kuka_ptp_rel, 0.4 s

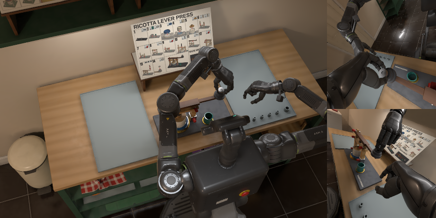R joints 65 102 -67 120 136 -44 -37, 352 -327 180, 1 37 -93, 76 60 25, 15, tips 15 26 124, 15 69 125, 7 43 74, -10 41 66, -22 39 60. L joints 102 -16 -81 44 124 -89 -69, 420 -197 239, 1 4 -100, 68 73 4, 23, tips 16 -26 125, 24 -65 126, 6 -65 126, -10 -42 56, -22 -42 51. Torso joints 259. Base. Camera -410 425 1708, 48 -19 -86, -35 -94 1

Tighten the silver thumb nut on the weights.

R: PTP_REL {A1 0.09, A2 0.09, A3 0.19, A4 0.10, A5 -0.03, A6 -0.11, A7 0.21}
R: GRIP(15.2)
L: PTP_REL {A1 1.40, A2 7.55, A3 -2.97, A4 14.85, A5 -2.35, A6 13.76, A7 20.33}
L: GRIP(31.5)
L: SET_thumb({thumb_x 0.0, thumb_y 7.4, thumb_z 0.4})
L: SET_index({index_x 0.2, index_y -6.4, index_z 0.2})
L: SET_middle({middle_x 0.0, middle_y -6.9, middle_z 0.5})
L: SET_ring({ring_x 0.1, ring_y 0.6, ring_z 1.0})
SET_torso({t1 -1.0})
